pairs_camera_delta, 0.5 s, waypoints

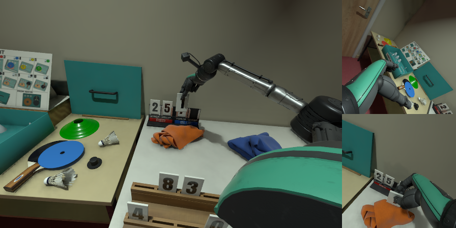R 57 -89 667, -42 77 48, -1 -53 85, 2, tips 15 37 124, 24 53 126, 6 54 125, -10 41 59, -21 41 53. L -546 152 49, 35 -25 90, 93 17 -32, 96, tips 15 12 123, 21 -106 124, 4 -106 125, -13 -107 122, -28 -104 102. Base. Head -42 26. Camera 520, 8 -85 -51

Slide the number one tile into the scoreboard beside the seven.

R: position x=+94 y=-19 z=+123 rotation rx=+0.8 ry=+4.9 rz=+2.9 grip=-2 thumb thumb_x=+1 thumb_y=+6 thumb_z=-2 index index_x=+0 index_y=-3 index_z=-2 middle middle_x=+0 middle_y=-2 middle_z=-1 ring ring_x=+0 ring_y=+0 ring_z=+0 little little_x=+0 little_y=+0 little_z=+0 | L: position x=+0 y=+0 z=+0 | base forward=+0 left=+0 turn_left=+0.0
